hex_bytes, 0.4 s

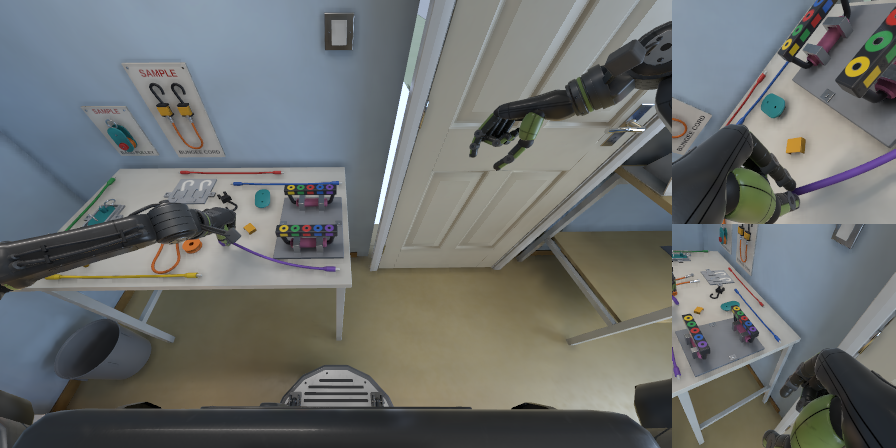R 311 265 400, -27 94 -19, -57 1 82, 23, tips 15 21 124, 15 74 126, 6 43 74, -10 40 66, -22 39 59. L -301 514 377, -15 99 4, -17 1 -99, 0, tips 13 -35 126, 17 -51 126, 6 -44 68, -10 -42 60, -21 -41 55. Base. Head 0 50. Camera 1386, 0 77 64, 100 0 0

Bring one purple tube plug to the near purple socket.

800800800800800800C1C8008008008008008008008008008008008008008008007887FF9B87FC8C67FFFFF800800800800800800800800800800800800800800800800800800800800
